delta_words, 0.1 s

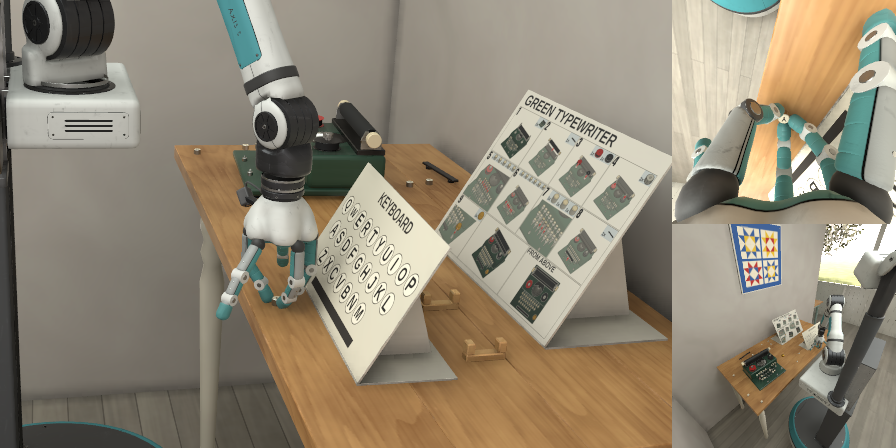R -46 566 1308, 0 100 1, 95 0 -33, 11, tips 0 -13 147, 106 -34 135, 8 11 147, -8 11 146, -106 -34 135. Base. Camera 580, 2 33 94, 100 -7 0

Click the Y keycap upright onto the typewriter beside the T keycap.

R left 3 up 18 away 14 ccw 3 close 11t500505498i494502504m498495498r502497499l506502504 B500500500
